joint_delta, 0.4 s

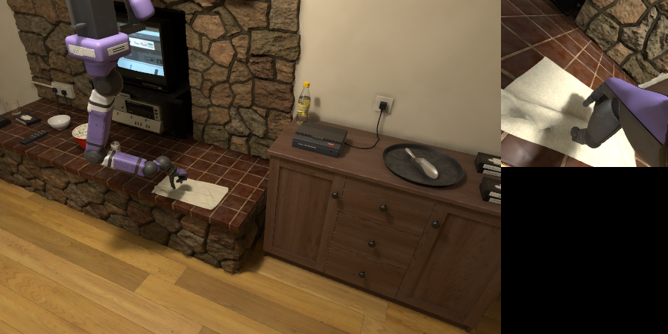R joints 63 -26 106 -51 -48 -14, 240 -103 61, -2 0 -100, 100 -2 -2, 26, tips 15 16 122, 15 79 123, 6 36 87, -8 32 78, -18 33 70. Torso joints 164. Base. Camera -982 -1120 1241, 75 35 -56, 44 -90 3

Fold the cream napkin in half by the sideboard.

R498512440540532448501t500500500i500500500m500500499r500500500l500500499
